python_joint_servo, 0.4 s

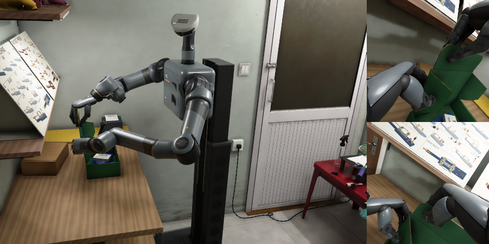R joints 51 45 -59 124 20 -84 81, 561 -14 267, 22 12 -97, 97 2 23, 0, tips 17 38 123, 24 52 125, 6 51 124, -13 49 121. L joints 26 51 -47 112 64 -25 58, 548 7 164, -16 -84 -52, -98 18 1, 20, tips 16 -23 123, 25 -60 125, 6 -58 124, -13 -56 121. Torso joints 728. Base. Camera 640 1490 807, -34 -88 -34, -94 35 4
right.servo_j([0.894, 0.788, -1.035, 2.171, 0.342, -1.460, 1.421])
right.gripper.move(0.000)
right.move_thumb(0.017, 0.038, 0.123)
right.move_index(0.024, 0.052, 0.125)
right.move_middle(0.006, 0.051, 0.124)
right.move_ring(-0.013, 0.049, 0.121)
left.servo_j([0.455, 0.882, -0.822, 1.960, 1.121, -0.430, 1.005])
left.gripper.move(0.020)
left.move_thumb(0.016, -0.023, 0.123)
left.move_index(0.025, -0.060, 0.125)
left.move_middle(0.006, -0.058, 0.124)
left.move_ring(-0.013, -0.056, 0.121)
torso.move(0.728)
base.move(0.000, 0.000, 0.000)

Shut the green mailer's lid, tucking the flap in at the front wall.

right.servo_j([0.890, 0.789, -1.041, 2.164, 0.332, -1.456, 1.422])
right.move_thumb(0.021, 0.065, 0.111)
right.move_index(0.022, 0.033, 0.117)
right.move_middle(0.006, 0.048, 0.122)
right.move_ring(-0.013, 0.043, 0.118)
left.servo_j([0.612, 0.917, -0.878, 1.791, 1.687, -0.568, 0.366])
left.gripper.move(0.072)
left.move_thumb(0.016, 0.002, 0.123)
left.move_index(0.027, -0.091, 0.124)
left.move_middle(0.006, -0.090, 0.124)
left.move_ring(-0.016, -0.088, 0.121)
